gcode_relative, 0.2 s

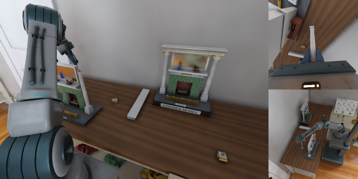R 570 380 257, 20 -32 -93, 85 53 0, 19. Base. Camera -16 -258 525, 79 33 -52, 37 -93 -2

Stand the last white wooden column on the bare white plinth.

G91 G1 X-18.4 Y15.9 Z4.5 A0.1 B-0.1 C-7.8 S0.0
